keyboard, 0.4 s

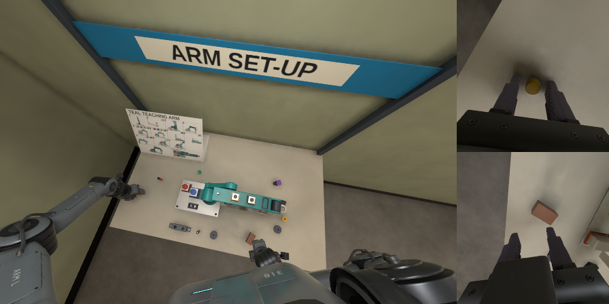R 133 830 -162, 0 100 0, -19 0 98, 45. L -529 929 98, 0 100 0, 95 0 33, 43. Base. Camera 1704, 0 93 36, 100 0 0

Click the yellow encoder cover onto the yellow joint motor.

L> x34
